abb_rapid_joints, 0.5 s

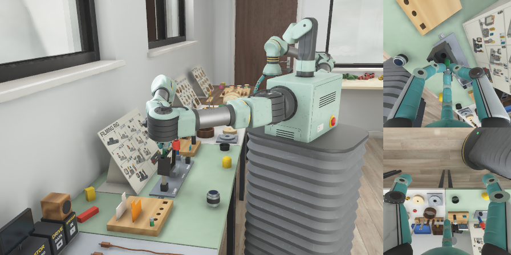R joints 115 71 -88 118 -123 138 88, 367 -369 318, 0 0 -100, 0 100 0, 142, tips 0 -82 147, 71 41 147, -71 41 147. L joints 84 69 -72 119 -131 123 37, 417 358 213, 7 -1 -100, 86 50 6, 9, tips 0 12 146, 10 -6 147, -12 -7 146. Torso joints 432. Base. Camera -498 1171 670, 65 -70 -30, -73 -68 -2
T_ROB_R: MoveAbsJ [114.6,71.1,-87.8,118.1,-123.1,138.1,87.7], vmax, fine, tool0;
T_ROB_R: g_MoveTo 142.1;
T_ROB_R: Set_thumb [0.0,-81.8,146.7];
T_ROB_R: Set_index [70.7,40.8,146.7];
T_ROB_R: Set_middle [-70.8,40.7,146.7];
T_ROB_L: MoveAbsJ [84.1,68.9,-71.9,118.6,-131.5,122.8,36.8], vmax, fine, tool0;
T_ROB_L: g_MoveTo 9.2;
T_ROB_L: Set_thumb [0.0,12.3,146.5];
T_ROB_L: Set_index [9.8,-5.7,146.7];
T_ROB_L: Set_middle [-12.3,-6.9,146.1];
Set_torso [432.0];
Set_base [0.0,0.0,0.0];

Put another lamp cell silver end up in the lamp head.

T_ROB_R: Set_index [70.7,40.7,146.8];
T_ROB_L: MoveAbsJ [82.1,69.1,-72.0,119.7,-132.6,120.7,38.6], vmax, fine, tool0;
T_ROB_L: g_MoveTo 0.0;
T_ROB_L: Set_thumb [0.0,8.3,144.5];
T_ROB_L: Set_index [5.8,-2.2,144.2];
T_ROB_L: Set_middle [-7.9,-3.4,143.6];
Set_base [0.0,-0.1,0.0];
